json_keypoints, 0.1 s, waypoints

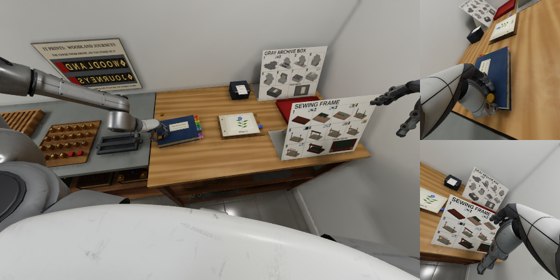R 487 -466 1254, 0 0 -100, 100 0 0, 104, tips 9 -10 133, 25 112 135, 7 113 135, -11 113 131. L 494 346 932, -1 0 -100, -81 59 0, 32, tips 15 -26 135, 26 -74 135, 7 -74 135, -11 -43 71. Base. Head 9 57. Camera 122 11 1565, 53 9 -84, 16 -99 0
{"right": {"points": [487.6, -465.8, 1373.7, 425.4, -465.6, 1253.8, 549.1, -465.6, 1253.5], "thumb": [8.8, -10.0, 133.1], "index": [24.9, 112.2, 134.9], "middle": [6.5, 112.7, 135.3], "ring": [-11.4, 113.1, 131.3]}, "left": {"points": [494.8, 346.1, 1051.8, 473.0, 361.2, 932.0, 515.0, 330.7, 931.7], "thumb": [14.5, -26.2, 134.6], "index": [25.8, -74.5, 134.9], "middle": [6.6, -74.2, 134.7], "ring": [-10.7, -43.5, 71.4]}, "base": [0.0, 0.0, 0.000], "head": [0.161, 1.000]}

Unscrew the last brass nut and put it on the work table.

{"right": {"points": [488.3, -465.5, 1373.4, 426.2, -465.3, 1253.6, 549.9, -465.3, 1253.3]}, "left": {"points": [494.8, 346.4, 1048.3, 470.6, 363.2, 928.7, 515.7, 330.5, 928.0], "thumb": [14.5, -24.2, 133.6], "index": [24.8, -77.4, 136.0], "middle": [6.6, -78.4, 135.8], "ring": [-10.6, -43.5, 71.5]}, "base": [0.0, 0.2, 0.001], "head": [0.153, 0.997]}
